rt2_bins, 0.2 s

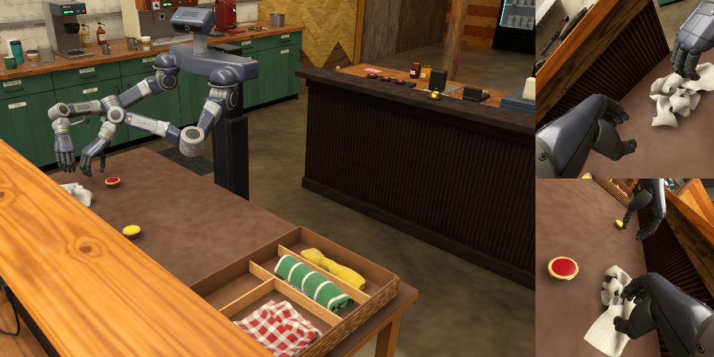R 634 -144 106, 4 1 -100, 33 94 2, 37, tips 15 23 124, 21 74 125, 4 77 125, -13 78 121, -27 80 109. L 628 66 157, 3 3 -100, -99 15 -3, 37, tips 15 -21 125, 21 -73 126, 4 -73 126, -13 -74 122, -27 -75 110. Base. Camera 1336 1753 964, -63 -64 -44, -71 70 0

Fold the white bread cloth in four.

0 131 122 118 128 129 104 132 127 123 128 128 131 128 128 128 128 128 128 128 128 128 128 128 128 128 128 128 128 155 128 128 128 128 128 128 128 128 128 128 128 128 128 128 128 128 128 128
